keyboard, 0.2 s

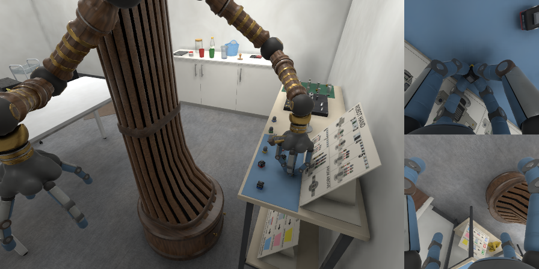R -418 468 358, 0 100 0, 43 0 90, 195, tips 0 -110 179, 109 0 179, 0 109 179, -109 0 179. L 357 640 656, -1 98 -19, -86 9 50, 15, tips 0 17 178, 19 0 178, 0 -18 178, -18 -1 178. Base. Camera 1448, -2 56 83, 100 3 0

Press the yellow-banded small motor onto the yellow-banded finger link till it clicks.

L> r18 w1 x15 thumb 0 3 3 index 4 0 4 middle 0 -4 4 ring -4 0 4
